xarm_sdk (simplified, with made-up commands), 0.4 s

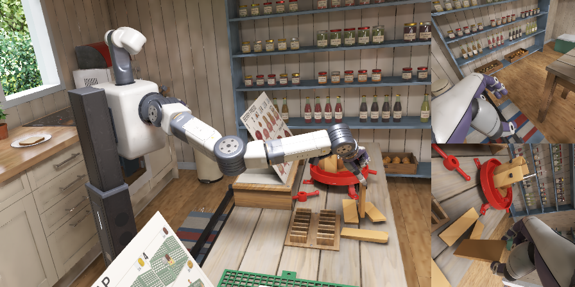R 427 -781 175, 31 -38 -87, 77 63 0, 27, tips 15 18 125, 15 75 126, 6 44 68, -10 41 60, -21 40 55. L 520 316 212, 20 -46 -86, -97 -20 -12, 53, tips 15 -13 124, 24 -81 126, 7 -81 125, -10 -40 66, -21 -39 60. Base. Camera -622 -1339 744, 59 73 -34, 75 -66 -11
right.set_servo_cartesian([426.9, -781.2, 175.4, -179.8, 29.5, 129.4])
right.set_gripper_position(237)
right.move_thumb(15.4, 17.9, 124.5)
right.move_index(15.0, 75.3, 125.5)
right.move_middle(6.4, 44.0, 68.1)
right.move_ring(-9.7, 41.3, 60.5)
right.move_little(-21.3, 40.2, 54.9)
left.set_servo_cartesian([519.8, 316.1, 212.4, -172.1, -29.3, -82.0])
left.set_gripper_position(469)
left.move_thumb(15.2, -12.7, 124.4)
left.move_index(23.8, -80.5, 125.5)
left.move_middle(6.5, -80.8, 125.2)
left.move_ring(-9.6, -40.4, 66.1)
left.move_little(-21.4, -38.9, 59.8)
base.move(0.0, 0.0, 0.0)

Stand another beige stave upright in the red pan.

right.set_servo_cartesian([490.1, -739.3, 215.1, -180.3, 28.3, 130.3])
right.set_gripper_position(104)
right.move_thumb(15.8, 22.5, 123.5)
right.move_index(16.0, 70.7, 124.4)
right.move_middle(6.4, 44.0, 68.3)
right.move_ring(-9.8, 41.0, 60.4)
right.move_little(-21.0, 40.2, 54.9)
left.set_servo_cartesian([520.2, 316.2, 212.2, -172.1, -29.3, -82.0])
left.set_gripper_position(470)
left.move_thumb(14.4, -12.5, 124.4)
left.move_index(23.8, -80.7, 125.5)
left.move_middle(6.5, -81.2, 125.2)
left.move_ring(-9.7, -40.5, 65.6)
left.move_little(-21.6, -38.8, 59.4)
base.move(-0.1, 0.0, 0.0)
